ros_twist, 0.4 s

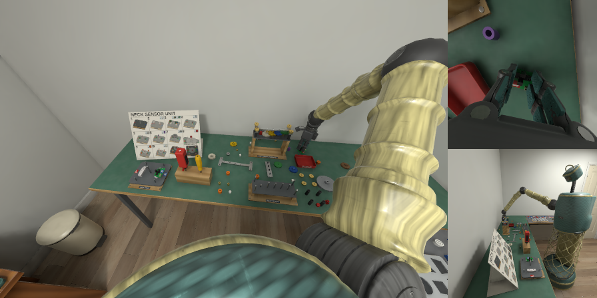R 580 -831 29, -1 0 -100, 38 -93 0, 30. Base. Head -24 44. Camera 126 -44 726, 66 -29 -70, -41 -91 -1

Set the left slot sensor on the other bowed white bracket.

twist: {linear: {x: 0.001, y: -0.001, z: -0.004}, angular: {x: 0.00, y: 0.00, z: 0.00}}
gripper: {position: 0.030}
cmd_vel: {linear: {x: 0.000, y: 0.000}, angular: {z: 0.000}}
head: {pan: 0.00, tilt: 0.00}
